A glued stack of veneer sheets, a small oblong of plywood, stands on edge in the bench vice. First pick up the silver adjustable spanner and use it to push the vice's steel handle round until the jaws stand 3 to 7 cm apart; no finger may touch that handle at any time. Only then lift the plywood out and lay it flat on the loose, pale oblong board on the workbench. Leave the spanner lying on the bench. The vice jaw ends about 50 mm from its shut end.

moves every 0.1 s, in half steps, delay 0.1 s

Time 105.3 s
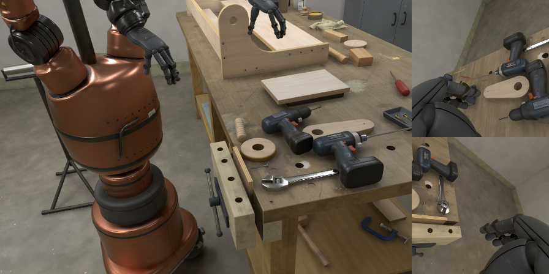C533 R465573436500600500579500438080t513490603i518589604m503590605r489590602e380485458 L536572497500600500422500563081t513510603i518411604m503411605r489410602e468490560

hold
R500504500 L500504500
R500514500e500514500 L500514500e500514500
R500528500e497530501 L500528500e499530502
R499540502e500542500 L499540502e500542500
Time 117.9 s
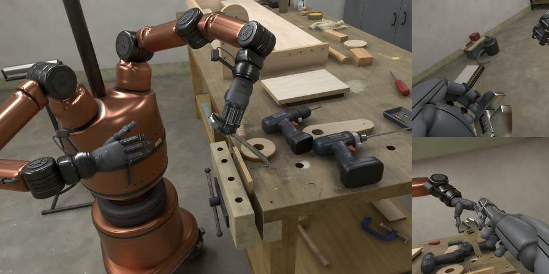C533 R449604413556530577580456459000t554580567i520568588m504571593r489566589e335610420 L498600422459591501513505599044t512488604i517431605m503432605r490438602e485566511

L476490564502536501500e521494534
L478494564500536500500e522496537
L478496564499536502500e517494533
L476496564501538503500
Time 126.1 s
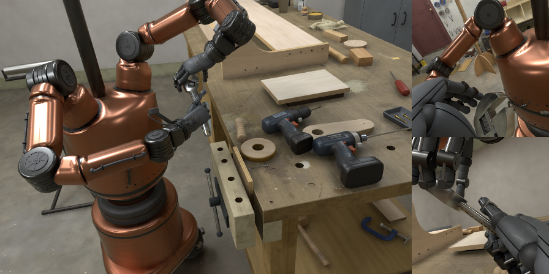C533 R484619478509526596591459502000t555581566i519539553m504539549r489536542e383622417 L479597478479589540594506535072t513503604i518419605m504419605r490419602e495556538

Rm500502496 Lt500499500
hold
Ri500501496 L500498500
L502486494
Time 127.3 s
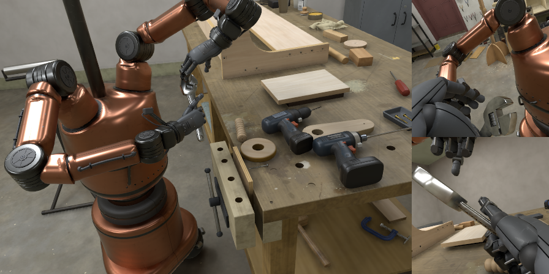C533 R480619471514528595594467495000t555581566i519539553m504539549r489536542e377617414 L484588474478589539586499551058t513494605i518424606m504423605r490421602e492553536

R463506437497522524500 L517506505505466487500t501485499i500508500m500506500r500503500e498482536
R461506437496524526500 L515508506505466487500t500499500i500501500m500501500e499482534
R463510437496524526500 L516508504505464487500t500506499i500500499m499500500r500502500
R465514438496524526500 L517506505505464487500
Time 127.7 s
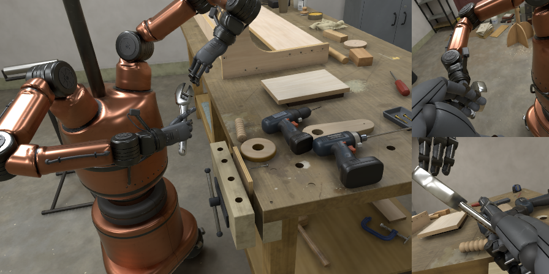C533 R473621458525533591597485479000t555581566i519539553m504539549r489536542e364604411 L487590475477590537569489571049t513488605i518427606m504426605r490424602e492549543

R467516443496524526500 L517508505505466487500t500504500i500501500m500501500r500502500
R469518449493524527500 L516508504507466488500i500501500
R471522449495524528500 L516508504507466488500t500499500m501500500r500503500
R474522453496524526500 L517506505505466487500t500490500i500504500m500502500
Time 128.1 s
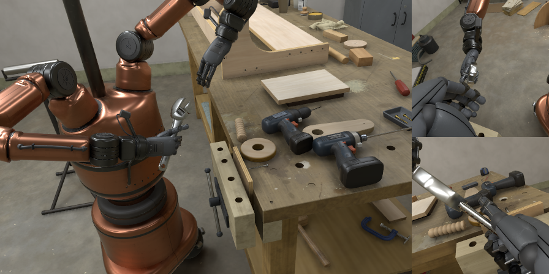C533 R466626446533542584593503462000t555581566i519539553m504539549r489536542e354588411 L491592475476590535547479586055t513495605i518427605m503427605r490426602e489543549

R474526457496524526500 L517506505505464487500t500497500i500502500m500503500r500503500
R477530461496524526500 L516506504506464485500t500489499i500507499m500505499
R479532466494524526500 L516508504506466485500t500501500i500501500m500503500r500502500
R480534468493524527500 L516508504505466487500
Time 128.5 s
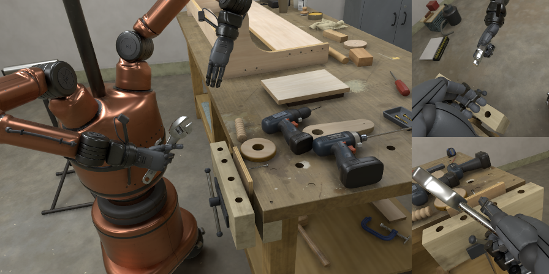C533 R461633436538551577582520446000t555581566i519539553m504539549r489536542e353573413 L495593476476592533520472594042t513486604i518432605m504430605r490429602e485537553

R482536471495524528500 L515506506505466487500t500503500i500500501m500501500r500502500
R485540474496524526500 L517506505505466487500i500501500m500501500
R486542475496524526500 L516506504505466487500i500500499m499500500r500503500
R489544478493524527500 L516508504507466488500t500492499i500504499m500502500
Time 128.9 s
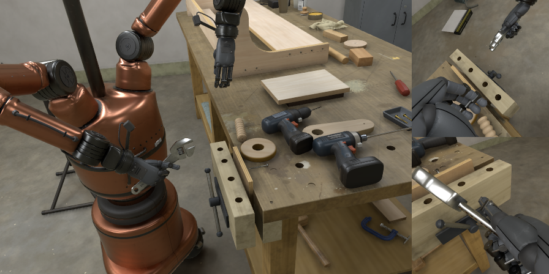C533 R458642430540561568565533432000t555581566i519539553m504539549r489536542e361559416 L499595477477592530492467594045t513489605i518432605m504432605r490431602e481532555

R490546483493524527500 L516508504507466488500t500498500i500503500m500503500r500503500
R493550486496524526500 L517508505505466487500t501488499i500507500m500504500
R494552489496522526500 L516508504505466487500t500501500i500502500r500502500
R495548491495520524500 L514506503505468487500t500493499i500504500m500502500
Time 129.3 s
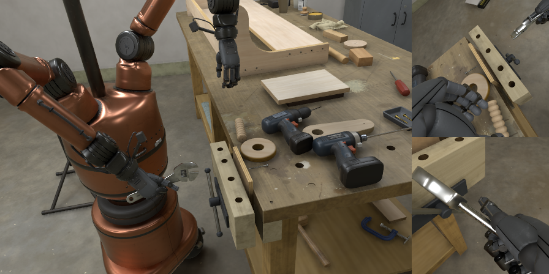C533 R456654426538571560544543421000t555581566i519539553m504539549r489536542e377550420 L502597478478593529465465587033t513481604i518437605m503435605r490434602e476528555

R496542494494518521500 L512504503505472489500t499504500i500499500r500501500
R496534494495516517500 L509504504504478491500
R498524495497512514500 L507502503503482493500
R499514497497506507500 L504500502
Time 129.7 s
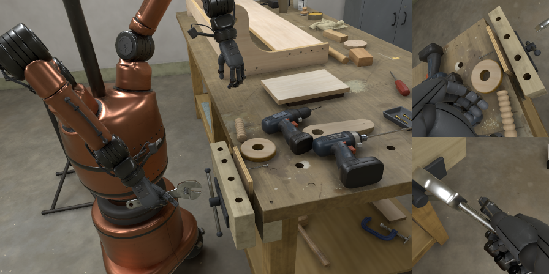C533 R455663424535578553527546415000t555581566i519539553m504539549r489536542e394548425 L505598478480594527446466577035t513484604i518437605m503436605r490435602e473526553

hold
L499500502500500500500
R499496502500500500500
hold
R502498501
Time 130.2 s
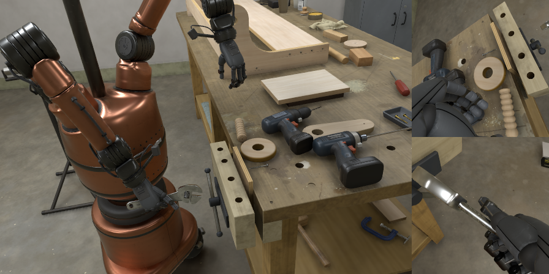C533 R455664424534579552524546414000t555581566i519539553m504539549r489536542e398548427 L505598478480594527444466575036t512485604i518437605m503436605r490435602e473525553

R507500503
R517502507
R524502510497500501500
R529502509
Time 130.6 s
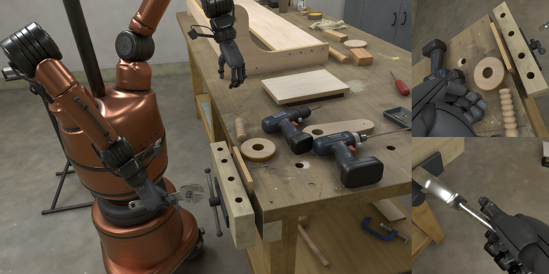C533 R457665425534579552524546414000t555581566i519539553m504539549r489536542e402549428 L505598478480594527444466576036t512485604i518437605m503436605r490435602e473525553

R530502512
R526502511498500499500
R520500508
R513498510
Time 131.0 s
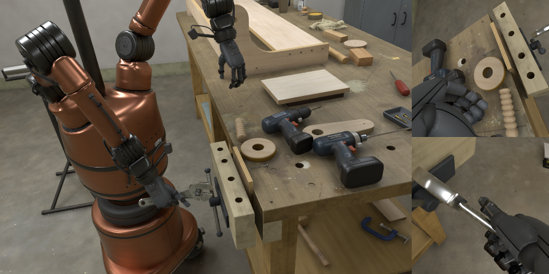C533 R463666427533580551524545414000t555581566i519539553m504539549r489536542e406549431 L505598478480594527444466576036t512485604i518437605m503436605r490435602e473525553

R506500517
R498504525
R495508535
R492514540
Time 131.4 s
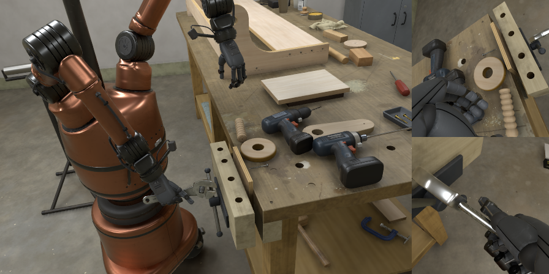C533 R464666430533580551524545414000t555581566i519539553m504539549r489536542e409549432 L505598478480594527444466576036t512485604i518437605m503436605r490435602e473525553

R491526544
R489542547
R491564544e535550495
R495576528e534568490 L500500500
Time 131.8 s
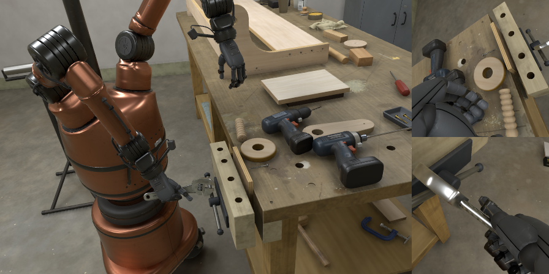C533 R463672439535579550523544413000t555581566i519539553m504539549r489536542e412554431 L505598478480594527444466576036t512485604i518437605m503436605r490435602e473525553

R500580496m500502496
R504572465
R507552440
R509526426 L500498500
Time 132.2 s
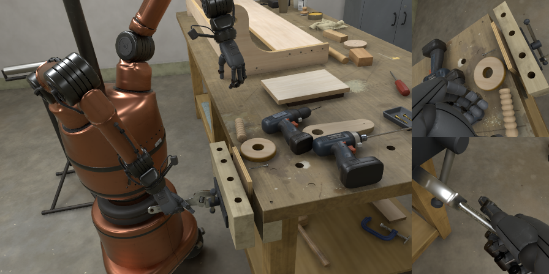C533 R462688439534579551525545414000t555581566i519539553m504539549r489536542e415569427 L505599478480594527444466576036t512485604i518437605m503436605r490435602e473526553

R511500420
R509480424
R508460432
R507442440
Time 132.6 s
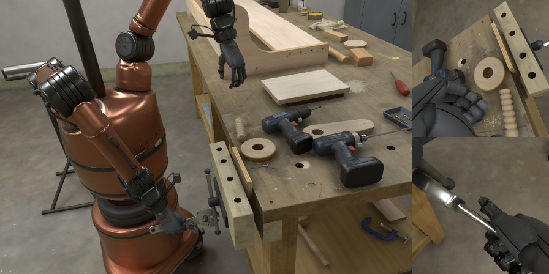C533 R465689422532580551525545414000t555580567i519538554m504538549r489536542e411571423 L505598478480594527444466576036t512485604i518437605m503436605r490435602e473526553

R505422457
R502414484
R497418518
R494428547
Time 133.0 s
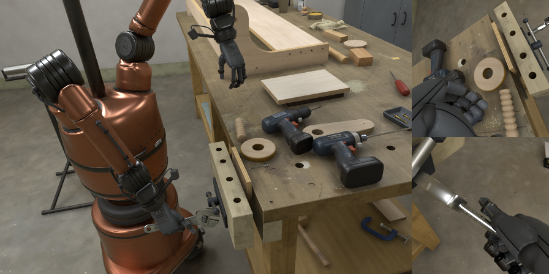C533 R465674415533580550524545414000t554581566i519538553m504538549r489536542e407557427 L505598478480594527444466576036t512485604i518437605m503436605r490435602e473526553

R491450570m500502496
R487476579
R487504579
R487524575
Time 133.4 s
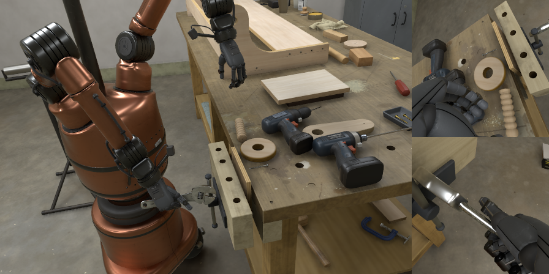C533 R463666427533580550523545414000t554581566i519538553m504538548r489536542e408549432 L505598478480594527444466576036t512485604i518437605m503436605r490435602e473526553

R486542566
R487560557
R494576536
R498582506
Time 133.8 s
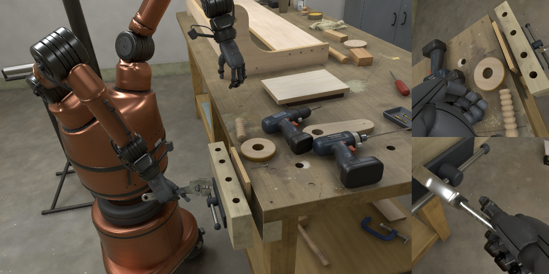C533 R461674440535579550523544414000t555581566i519539553m504538548r489535542e413555431 L505598478480594527444466576036t512485604i518437605m503436605r490435602e473526553

R502574473
R507560447
R509534430
R510508422
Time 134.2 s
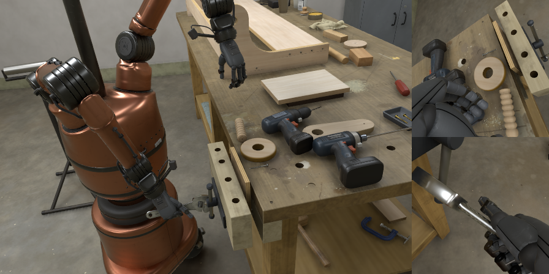C533 R461690436534579551525545414000t555581566i519538553m504538548r489536541e415571426 L505598478480594527444466576036t512485604i518437605m503436605r490435602e473526553

R510484422
R507466429
R507444440
R507428451i501502495
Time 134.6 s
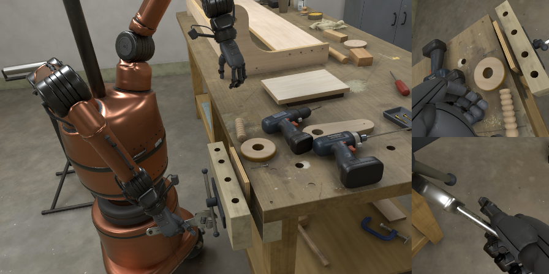C533 R463689421532580551525545414000t554580567i519537554m504538549r489535541e410571423 L505598478480594527444466576036t512485604i518437605m503436605r490435602e473526553

R505416478
R499414508
R495426539
R491442563
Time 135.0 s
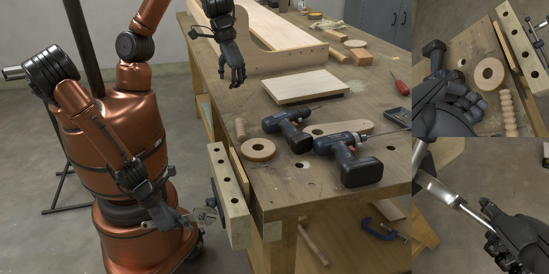C533 R464673415533580550524545414000t554581566i519538553m504538548r489535541e407558426 L505598478480594527444466576036t512485604i518437605m503436605r490435602e473526553

R488470577
R487496581
R486518576
R487534568
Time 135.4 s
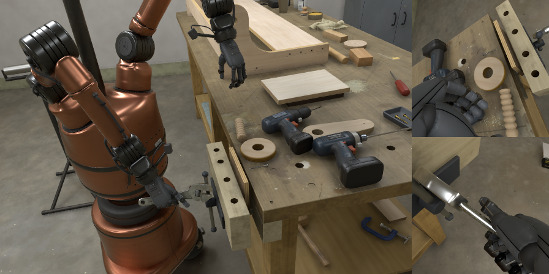C533 R461667430534580550523545414000t554581566i519538553m504538548r489535541e408549432 L505598478480594527444466576036t512485604i518437605m503436605r490435602e473526553

R487556559
R490574546
R497582514
R501580481 L500500500
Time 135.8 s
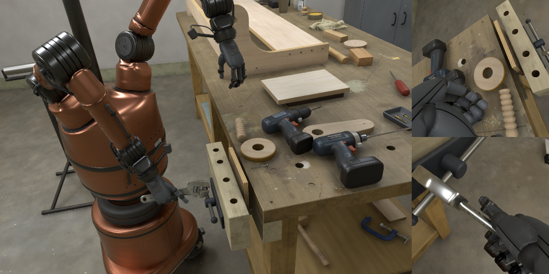C533 R459677441535579550524544414000t555581566i519538552m504538548r489535541e413558430 L505598478480594527444466576036t512485604i518437605m503436605r490435602e473526553

R504562452
R508540432
R510514422499500502500
R510494428
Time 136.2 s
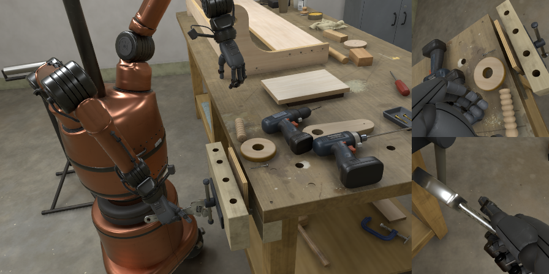C533 R460692431533579551525545414000t555581566i519538552m504538548r489535541e412572423 L505598478480594527444466576036t512485604i518437605m503436605r490435602e472526553

R505488455
R502492484
Rm500503496
hold
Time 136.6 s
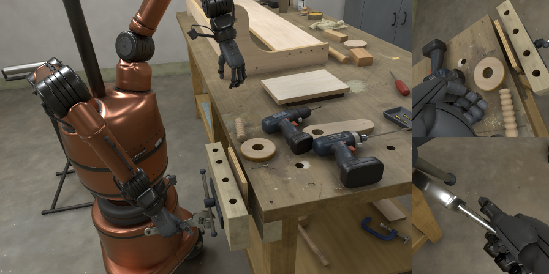C533 R461691423532580551525545414000t555580566i519537553m504538548r489535541e411572423 L505598478480594527444466576036t512485604i518437605m503436605r490435602e472526553

R501492492
R505476472
R507456451
R507432451
